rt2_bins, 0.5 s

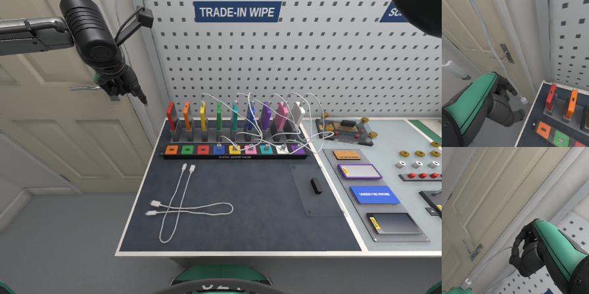R 536 244 526, 43 38 -82, 63 53 57, 0, tips 17 39 107, 19 52 108, 7 44 64, -10 42 57, -22 41 52. L 532 235 247, 22 -15 -96, -65 -76 -3, 21, tips 15 -22 124, 15 -72 125, 6 -44 74, -10 -40 66, -21 -39 60. Base. Head 0 43. Camera 118 0 490, 67 0 -74, 0 -100 0

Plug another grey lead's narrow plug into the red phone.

0 128 128 128 128 128 128 254 128 128 128 128 128 128 128 128 128 128 128 128 128 128 128 134 125 128 128 128 128 212 128 127 128 128 131 128 127 128 128 128 128 128 128 128 127 128 128 128 128 128
